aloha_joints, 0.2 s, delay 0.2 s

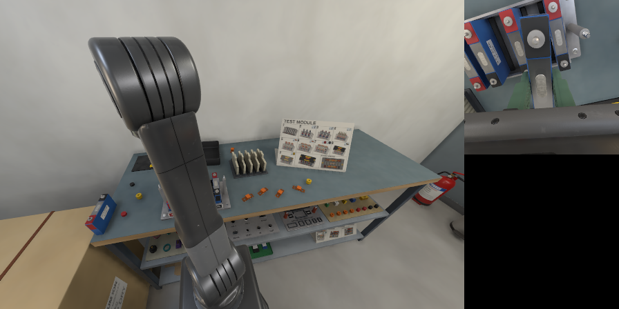R joints -28 20 93 0 67 -142, 455 133 221, 0 0 -100, 18 98 0, 26. Torso joints 530. Base. Head -11 38. Camera -84 -16 684, 77 -15 -62, -19 -98 0
[-0.483, 0.344, 1.629, -0.002, 1.163, -2.480, 0.24, 0.530, 0.000, 0.000, 0.000, -0.192, 0.662]

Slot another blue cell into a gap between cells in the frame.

[-0.502, 0.406, 1.770, 0.004, 0.964, -2.643, 0.11, 0.530, 0.000, 0.000, 0.000, -0.191, 0.662]
